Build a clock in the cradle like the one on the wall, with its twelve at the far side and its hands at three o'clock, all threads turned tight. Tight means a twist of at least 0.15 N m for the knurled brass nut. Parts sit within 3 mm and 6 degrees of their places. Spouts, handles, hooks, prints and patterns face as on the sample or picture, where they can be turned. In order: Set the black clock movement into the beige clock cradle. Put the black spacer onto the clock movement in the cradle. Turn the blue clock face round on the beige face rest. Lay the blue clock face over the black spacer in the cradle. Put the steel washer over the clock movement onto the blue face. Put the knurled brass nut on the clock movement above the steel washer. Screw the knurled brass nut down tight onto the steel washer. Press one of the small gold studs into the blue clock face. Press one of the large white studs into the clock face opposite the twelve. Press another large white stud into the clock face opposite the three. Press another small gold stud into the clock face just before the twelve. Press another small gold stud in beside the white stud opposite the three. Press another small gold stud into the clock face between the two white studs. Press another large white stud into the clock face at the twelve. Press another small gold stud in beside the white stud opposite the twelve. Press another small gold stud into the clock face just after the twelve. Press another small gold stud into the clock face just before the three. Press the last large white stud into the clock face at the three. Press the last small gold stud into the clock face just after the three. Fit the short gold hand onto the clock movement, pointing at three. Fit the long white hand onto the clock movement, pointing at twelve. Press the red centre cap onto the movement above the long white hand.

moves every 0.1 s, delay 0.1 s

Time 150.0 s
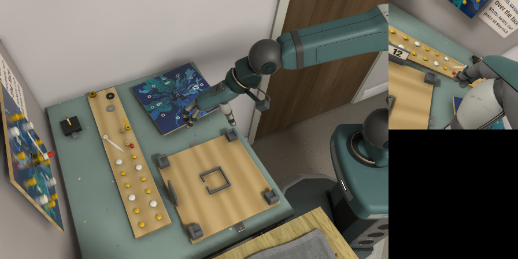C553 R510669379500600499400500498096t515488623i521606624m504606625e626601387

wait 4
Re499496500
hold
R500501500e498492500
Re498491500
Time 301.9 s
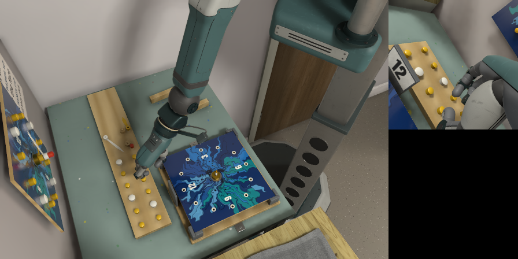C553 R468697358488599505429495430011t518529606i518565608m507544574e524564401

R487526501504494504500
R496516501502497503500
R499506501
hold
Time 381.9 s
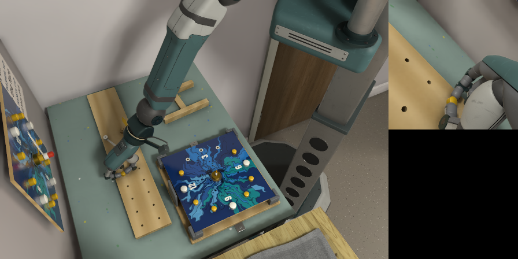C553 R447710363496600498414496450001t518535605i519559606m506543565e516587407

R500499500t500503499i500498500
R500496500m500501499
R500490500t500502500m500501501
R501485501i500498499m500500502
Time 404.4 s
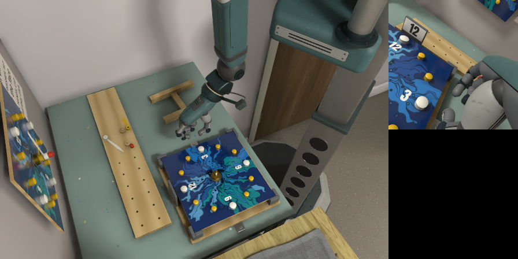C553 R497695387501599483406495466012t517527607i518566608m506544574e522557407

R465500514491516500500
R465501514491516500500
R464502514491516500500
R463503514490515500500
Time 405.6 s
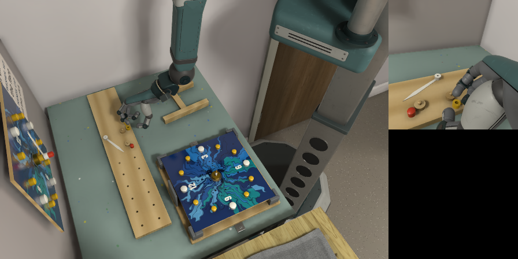C553 R449703401476581447406496535012t517528607i518566608m506544574e509576426

R490509506496504501500
R497503503
hold
R500500501500500500500
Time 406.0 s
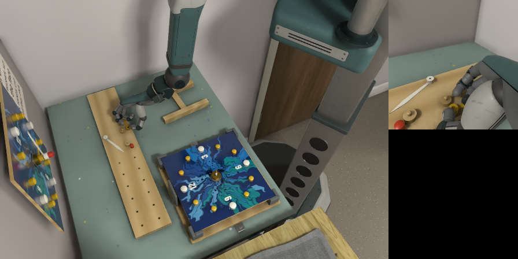C553 R445706402473578444409497541012t517528607i518566608m506544574e507582428

hold
R499504501
R499508501t501502500
R500508501t500502499i500497499m500500499
R501507500t500502500i500497500m501500500
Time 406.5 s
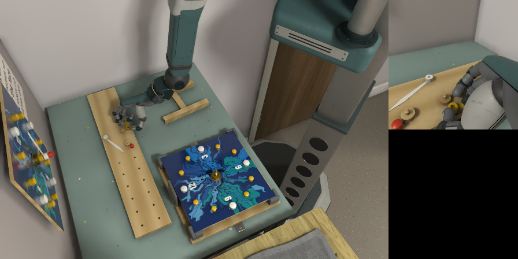C553 R445708403473578444409497541011t517528607i518566608m506544574e507584428

R500504500t500501499i500498499m500500499
Rt500501500i500499500m500500501
Rt500501500i500498500m500500499
Rt500503499i501496499m500500497
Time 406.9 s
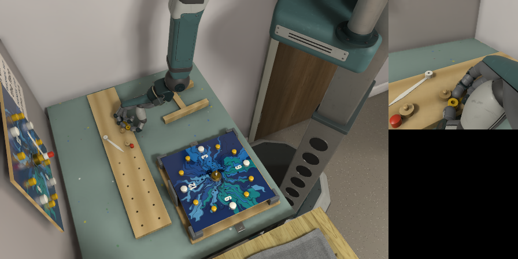C553 R445710403473578444409497541008t518530606i518563607m506544574e507586428

R500501500t500503499
Rt500504499i501496499m500500497
Rm500500497
Rm500500497
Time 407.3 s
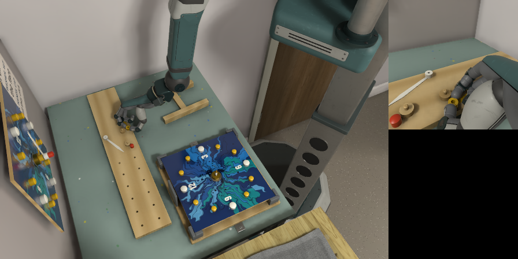C553 R445710403473578444409497541003t518533605i519560607m506544570e507586428

Rt500501500i500499500m500500497
hold
hold
R500499500i500498500
R500496500
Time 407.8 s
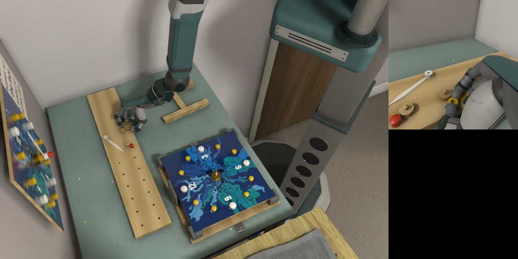C553 R445710403473578444409497541002t518534605i519559607m506544567e507586428

R500493500
R501491499t500501500i500498499m500500501
R508489495500499500500
R517487489500497500500
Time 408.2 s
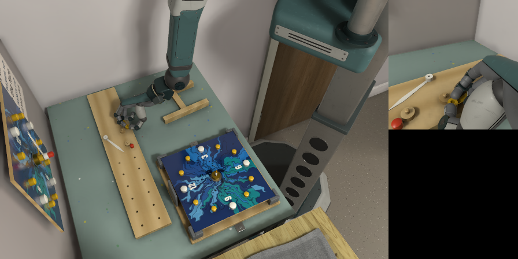C553 R445707403473578444409497541002t518534605i518559608m506544567e507584428

R527484481500495500500
R535483475500493500500
R539483472500492500500
R540484471500492500500
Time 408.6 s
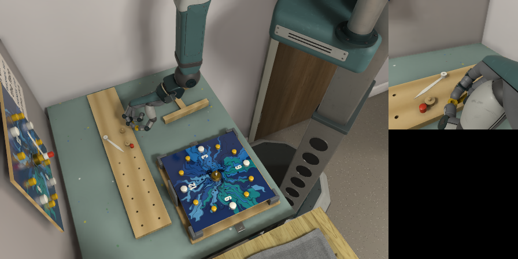C553 R456701396476578442406497534002t518534606i518559608m506544567e510576423

R540485470500491500500
R540486470500491499500
R541487470500491499500
R541488469499490500500
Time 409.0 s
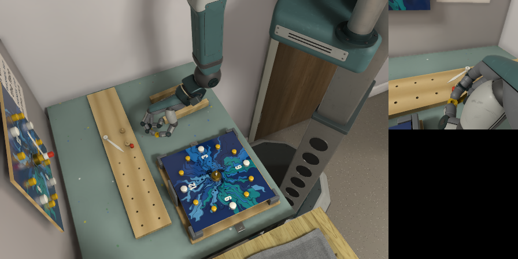C553 R474694384484579440403497522002t518534606i518559608m506544567e515568414

R541490469499490500500
R541492469500489500500
R541494469500489500500
R542496469500489500500
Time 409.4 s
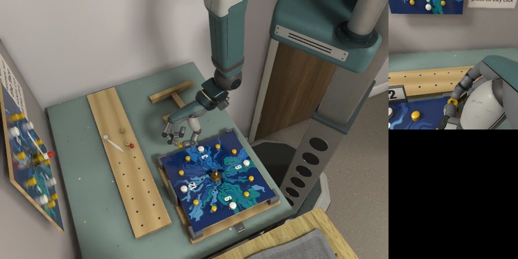C553 R491690372493578438400497507002t518534606i518559608m506544567e522563404

R542500470500489500500
R539505472500489500500
R530509478500492500500
R520511485500494499500
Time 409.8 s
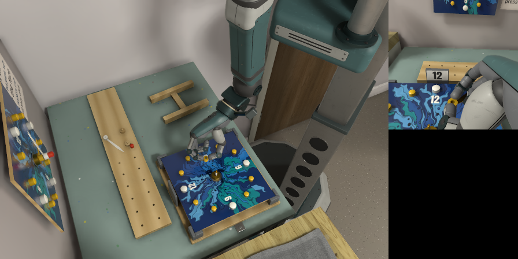C553 R509690360503579438400497491002t518534606i518559608m506544567e531563393

R511507492
hold
hold
hold
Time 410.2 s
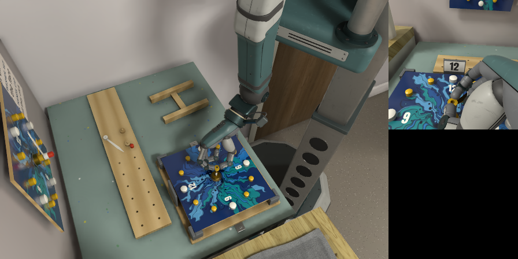C553 R515693356507579439401498485002t518534606i518559608m506544567e533566389

R500505500
R500510500
R499512500
R500512500
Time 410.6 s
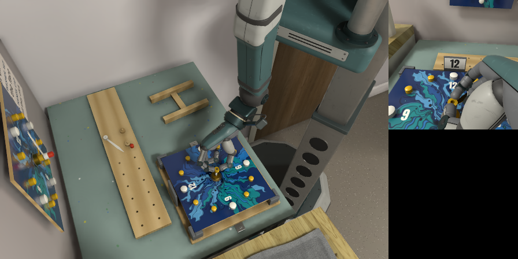C553 R515695356507579439401498485002t518534606i518559608m506544567e533568389

R500510500
R500509500t499501500
Rt500501500i500499500
Rt500499500i500501500
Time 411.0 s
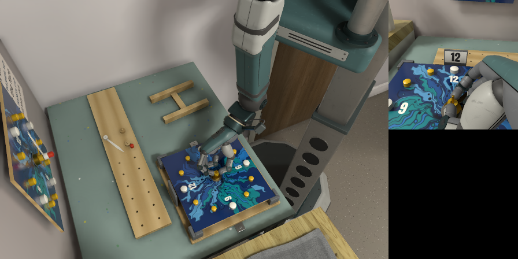C553 R515700356507579438401498485002t518534606i518559607m506544567e533573388

R500500501t501496501i500503500
Ri499504500
Rt500497500i499504500
Rm500500503
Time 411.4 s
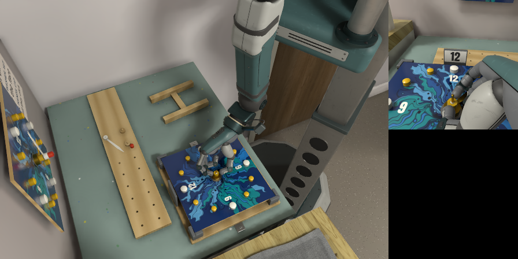C553 R515700356507579439401498485008t518530607i518562608m506544568e532574388

Rm500500505
Rm500500505
Rm500500502
Rm500500502
hold
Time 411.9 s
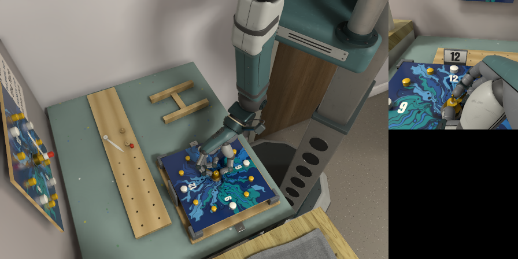C553 R515700356507579439401498485009t518529606i518565608m506543573e532574388

hold
R499488499503497503500t500505500i501495500
R497477498506494505500
R494477496509492506500i501495500
R492483494511490508500i500496500
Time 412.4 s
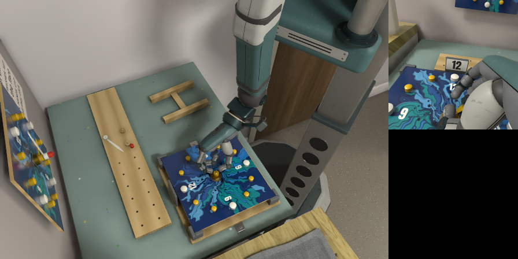C553 R514694356507582444402494479003t518533606i518560608m506543574e533568389

R491490493512488509500
R490495492512488509500t500498500i500499500
R489500492512488508500t500500499i501498499m500500499
R489504493512488508500t500503500i500499500m500500501
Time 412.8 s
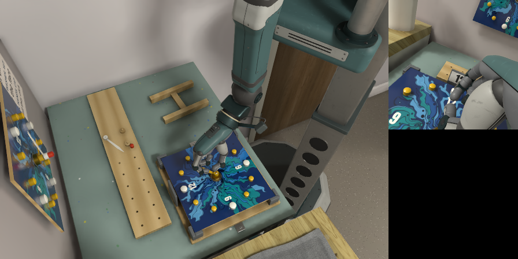C553 R509691353504591460409486461002t518534606i518558608m506543574e535560391

R489507493512488508500t500501499i500498499m500501500
R490510493512487508500t500502500i499500500m500500501
R490513493511487508500i500498499m500500499
R491516494511487508500t500501501i500501501m500500501
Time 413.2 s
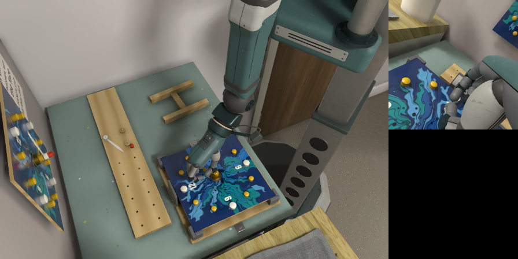C553 R505695351498597477420484442000t518536606i519557607m506543574e534560391

R493517496510488507500t500501500i500499500m500500499
R496516498509490505500i500501500m500500501
R499510505508495500500
R502504512507500496500i500501500
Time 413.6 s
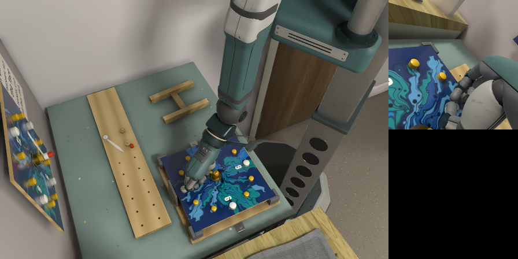C553 R502702350492599490432487428000t518537606i519557608m506543574e534566389

R503500514505501495500
R504500512503501496500
R503500507502501498500
R501500504
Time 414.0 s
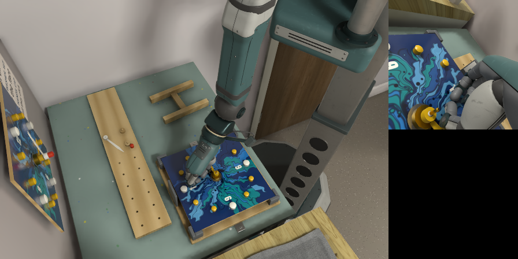C553 R503702355498600497431496428000t518537606i519557608m506543574e533564391

hold
hold
hold
R500495499
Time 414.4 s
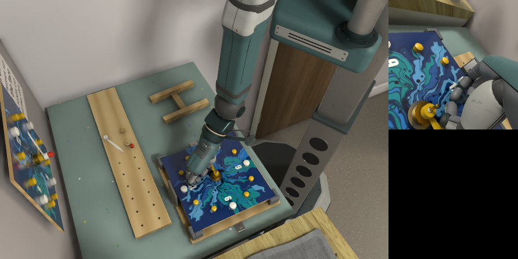C553 R503702356498600498430497428000t518537606i519557608m506543574e533564391

R500490498
R505487500500499500500
R511485502
R518484503499498500500
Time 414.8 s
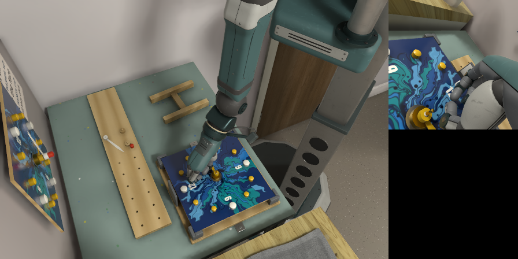C553 R505698356498600498431497428000t518537606i519557608m506543574e534560392

R523486504499497501500
R520493504500497500500
R514500503500498500500
R508505501
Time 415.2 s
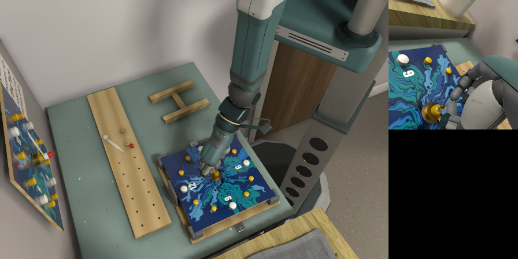C553 R513693357497600497434496425000t518537606i519557608m506543574e537555391

R503508500
R501508500
R500507500
R500505500
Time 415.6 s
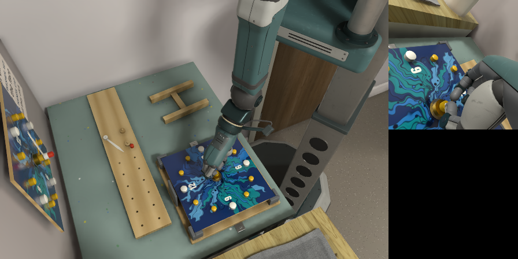C553 R514697358497600497434496425000t518537606i519557608m506543574e537557390

R500504500
hold
R500501500
R500501500
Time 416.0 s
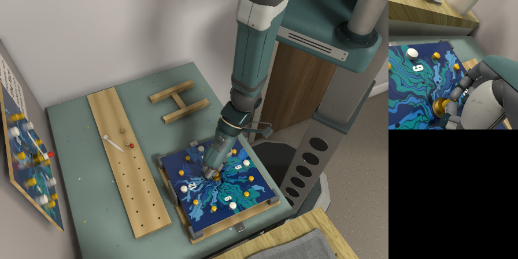C553 R514698358497600497434496425000t518537606i519557608m506543574e537559389

hold
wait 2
R500501500
R500502500
R500504500t500500501
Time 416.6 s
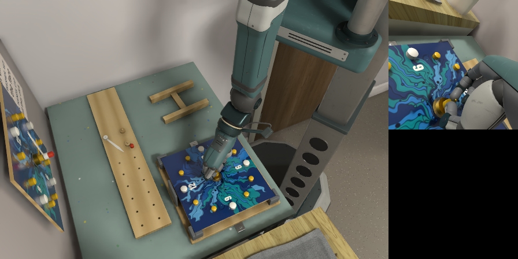C553 R514698358497600497434496425000t518537606i519557607m506543574e537559389

R501506500t499500501
R501506501t500499501
Rt500502499i500497499m500500498
Rt501505498i501494498m500500497
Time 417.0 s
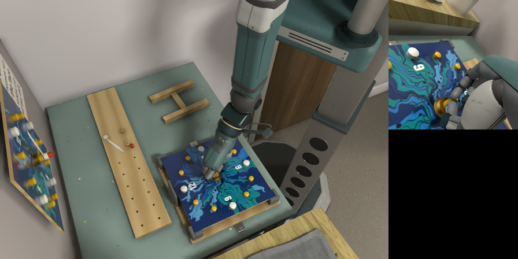C553 R514699357497600496434495425000t518537605i519557607m506543574e537560389

R500505501t501507497i501493497m500500497
R500504501t501506498m500500498
R500500501t500503499i500498499
R500495501t500497502i499504501m500500502
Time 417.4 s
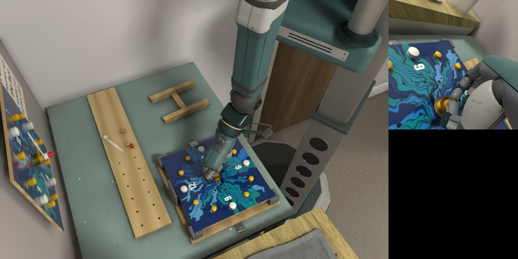C553 R514699357497600496434495425000t518538604i519555606m506543571e537560389

R500491500t500492502i499508502
R501488500t500491502i499509502
R501487500t500494501i499505501m500500502
R498487501t499496500i499504500
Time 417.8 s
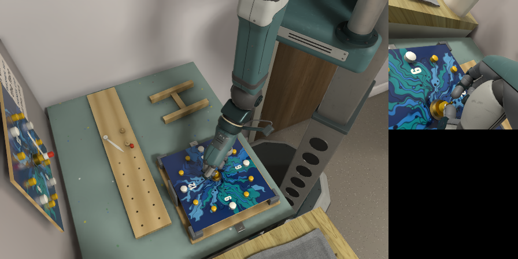C553 R514695358497600497434496425007t518531606i518563608m507543573e537557390

R488489505500503499500t500498500
R477490511500507499500
R464493517499511499500
R454496521498513499500
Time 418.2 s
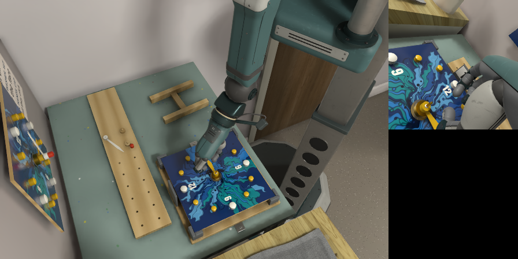C553 R507691360498600497429496430011t518529606i517566608m507543574e536552394

R450499524498514499500
R449501525498514499500
R449503525498513499500
R449505525499513499500
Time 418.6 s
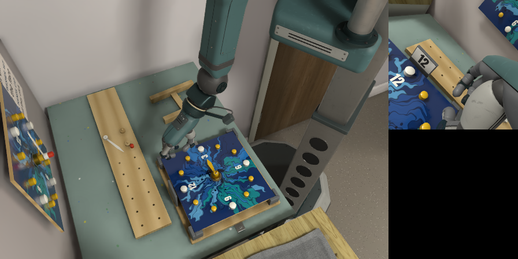C553 R486691369499600494416496446011t518529606i517566608m507543574e527553403

R449506525499512499500
R450507525498512500500
R450508525498511500500
R451510525498511500500
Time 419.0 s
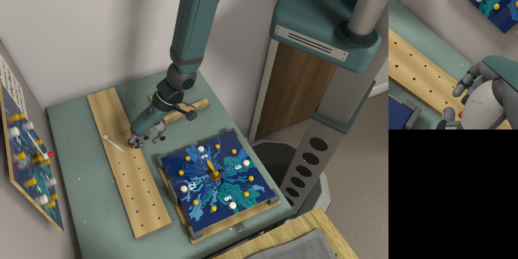C553 R464693379500600491407496462011t518529606i517566608m507543575e519559411

R451512525498510500500
R452514524498510500500
R453516524498509500500
R456518522498508500500
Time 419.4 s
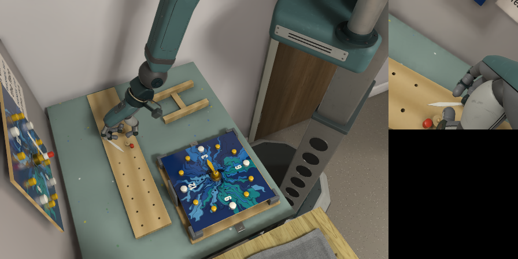C553 R443699388499599489403497477011t518529606i517566608m507543575e512570419

R465518518499506500500
R477516513499504500500
R489509507
R497503503500501501500
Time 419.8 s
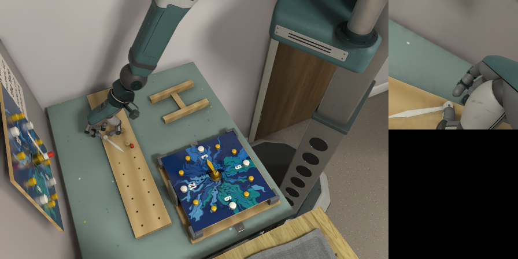C553 R430706394499599487401498485011t518529606i517566608m507543575e509584424

hold
hold
R499504500
R499508500500500500500t500501500
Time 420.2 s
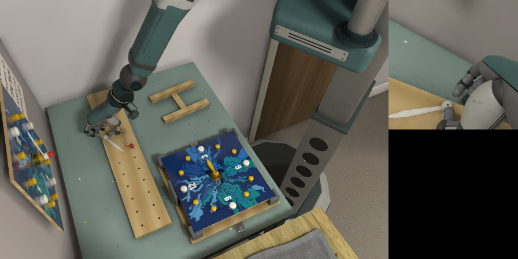C553 R429707395499599487401497486011t518529606i517566608m507543575e508585425

R500509500t500502499i500498499m500500499
R500507500t500502500i500497500m499500500
R500504500t500501499i500498499m500500499
Rt500503499i500497499m500500497
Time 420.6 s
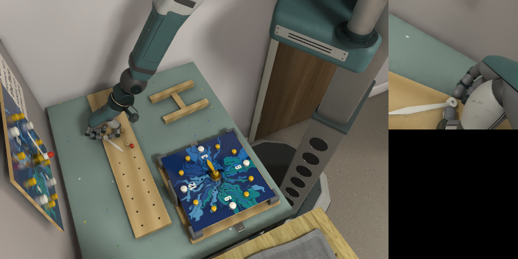C553 R429710394499599487401497486008t518530606i518564607m506543574e508589425

hold
R500501500t500503499m500500497
Rt500503500i500498500m500500497
Rm500500497
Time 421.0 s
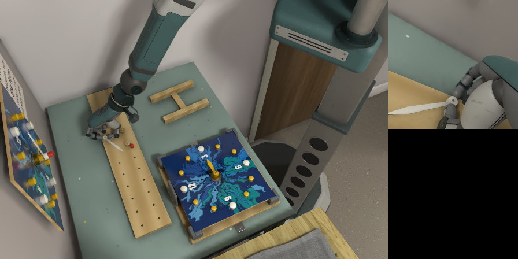C553 R429710394499599487401497486004t518533605i518562606m506543570e508589425

Rt500502500i500498500m500500497
Ri500497499m500500497
Rt500502499m500500497
Rt500502500m500500497
Rt500501500i500499500m500501498
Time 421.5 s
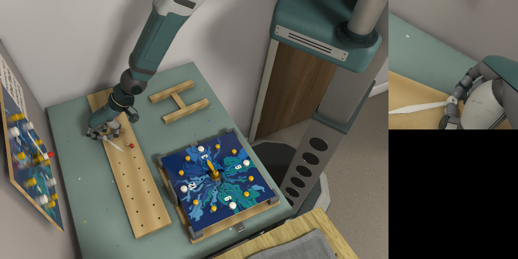C553 R429710394499599487401497486002t518535605i518560607m506543566e508589425

Rm500501501
hold
Rm500500503
hold
hold
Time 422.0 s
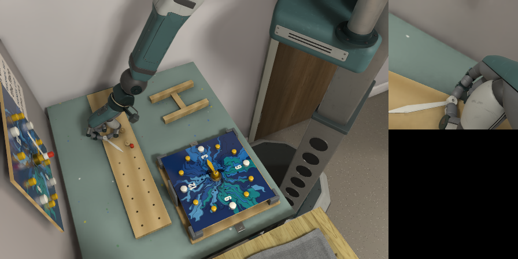C553 R429710394499599487401497486002t518535605i518560607m506544567e508589425

R500498500
R500496500
R500493500
R502490499
